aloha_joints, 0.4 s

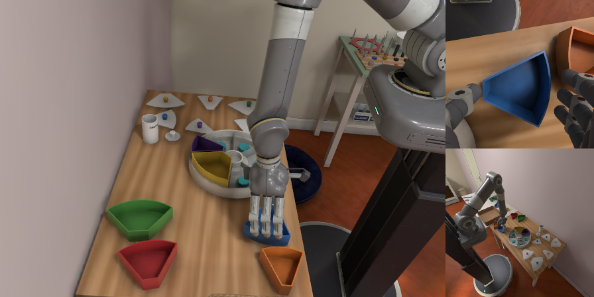R joints -13 53 13 122 -5 16 -65, 373 209 75, -20 11 -97, 12 99 9, 110, tips 0 -67 176, 30 66 178, 0 66 178, -30 66 178. Torso joints 917. Camera 493 829 812, 4 -76 -65, -99 -13 9
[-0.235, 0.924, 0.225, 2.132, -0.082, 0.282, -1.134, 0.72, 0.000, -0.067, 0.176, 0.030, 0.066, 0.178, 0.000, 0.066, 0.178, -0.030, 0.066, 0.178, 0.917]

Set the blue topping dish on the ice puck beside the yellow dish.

[-0.240, 0.979, 0.217, 2.105, -0.082, 0.248, -1.126, 0.70, 0.000, -0.069, 0.176, 0.030, 0.059, 0.178, 0.000, 0.062, 0.178, -0.030, 0.059, 0.178, 0.917]
